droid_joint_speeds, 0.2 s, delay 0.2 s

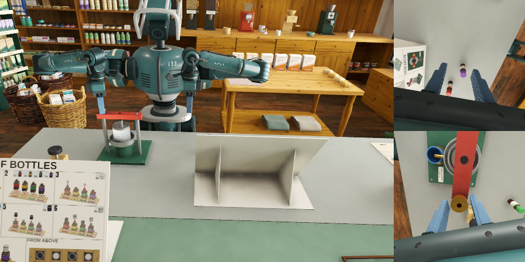R joints 107 54 -84 118 109 -102 -42, 370 -207 228, 0 0 -100, 95 32 0, 40. L joints 105 44 -79 121 110 -102 -11, 347 149 233, 1 0 -100, -100 2 -1, 46. Torso joints 390. Base. Camera 1395 162 688, -88 2 -47, 0 100 3

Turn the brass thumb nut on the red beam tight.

[-0.21, -0.01, 0.23, 0.01, -0.07, -0.11, -2.06, 0.64, -0.01, 0.00, -0.01, 0.01, -0.01, 0.01, 0.00, 0.58, 0.005, 0.000, 0.000, 0.00]
